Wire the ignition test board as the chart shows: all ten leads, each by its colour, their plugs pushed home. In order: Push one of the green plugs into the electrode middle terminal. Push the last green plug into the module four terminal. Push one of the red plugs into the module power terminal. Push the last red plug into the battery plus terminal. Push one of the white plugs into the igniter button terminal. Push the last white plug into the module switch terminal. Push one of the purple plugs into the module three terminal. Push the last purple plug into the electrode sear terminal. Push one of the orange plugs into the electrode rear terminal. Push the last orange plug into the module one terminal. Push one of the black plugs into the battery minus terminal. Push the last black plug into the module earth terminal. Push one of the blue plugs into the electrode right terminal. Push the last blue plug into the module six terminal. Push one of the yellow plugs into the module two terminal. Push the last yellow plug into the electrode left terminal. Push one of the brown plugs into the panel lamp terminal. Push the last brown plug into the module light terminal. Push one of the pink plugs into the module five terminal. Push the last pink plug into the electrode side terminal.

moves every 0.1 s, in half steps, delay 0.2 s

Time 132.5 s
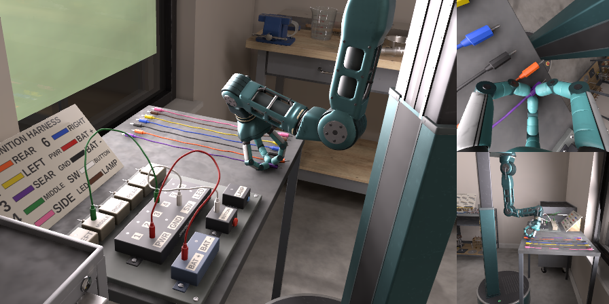C528 R539651521548586482510475404009t500487638i510506636m488507638e570602480

Rt500505496i495497497m507496495
Ri494497497
hold
hold
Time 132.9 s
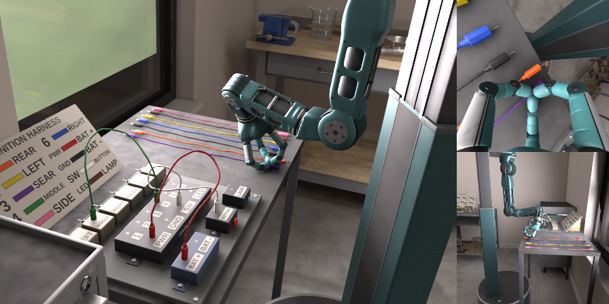C528 R539651520548586482509475404004t500490636i507504634m489506637e570602480

R500502500t500504497i497498499m507496495
R500498500i496498499
R500488500t500505497i496498499m508496495
R500476500t500506496i496498498m508496494
